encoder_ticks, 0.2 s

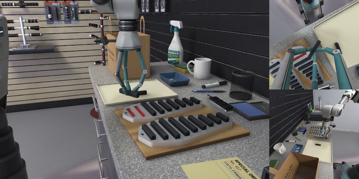R joints 132 36 -118 119 114 -73 33, 516 -108 64, 0 0 -100, 77 64 0, 11, tips 0 -12 200, 8 9 199, -9 9 199. Torso joints 289. Base. Camera 432 -833 323, 13 94 -33, 99 -14 -1
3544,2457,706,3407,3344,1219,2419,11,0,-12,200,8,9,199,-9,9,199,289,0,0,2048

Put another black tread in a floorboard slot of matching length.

3572,2514,653,3393,3342,1209,2559,0,0,5,194,5,-2,196,-5,-2,196,288,0,0,2048
